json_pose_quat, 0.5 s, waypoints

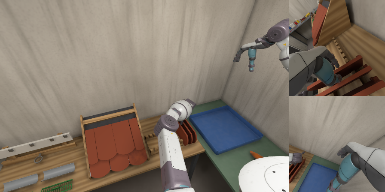R 722 -382 764, 0 0 -100, 100 0 0, 119, tips 21 -14 152, 30 130 154, 6 130 155. L 814 -50 150, 3 -23 -97, 17 -96 23, 27, tips 21 -34 153, 30 -82 154, 6 -82 154. Base. Camera -30 324 1182, 79 -7 -61, -13 -99 -5
{"right": {"position": [0.722, -0.382, 0.764], "rotation": [0.000, 0.706, 0.708, 0.000], "gripper": 0.119, "thumb": [0.021, -0.014, 0.152], "index": [0.030, 0.130, 0.154], "middle": [0.006, 0.130, 0.155]}, "left": {"position": [0.814, -0.050, 0.150], "rotation": [0.117, 0.989, 0.086, 0.007], "gripper": 0.027, "thumb": [0.021, -0.034, 0.153], "index": [0.030, -0.082, 0.154], "middle": [0.006, -0.082, 0.154]}, "base": [0.000, 0.000, 0.000]}

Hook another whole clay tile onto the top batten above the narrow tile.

{"right": {"position": [0.721, -0.381, 0.764], "rotation": [0.000, 0.707, 0.707, 0.000]}, "left": {"rotation": [0.119, 0.989, 0.086, 0.010], "gripper": 0.017, "thumb": [0.021, -0.040, 0.153], "index": [0.030, -0.076, 0.154], "middle": [0.006, -0.076, 0.154]}, "base": [0.000, 0.001, -0.001]}
